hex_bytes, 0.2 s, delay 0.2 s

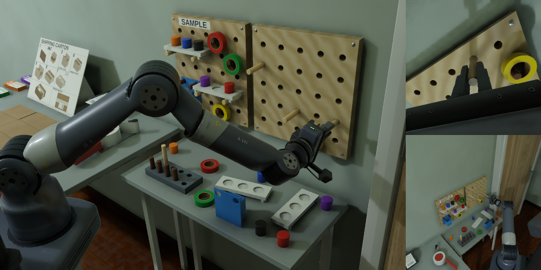R 287 533 947, 68 0 74, -20 96 18, 15. Camera 793, -4 48 87, 100 8 0

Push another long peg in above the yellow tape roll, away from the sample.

7FE7FD80A8007FF800FFF
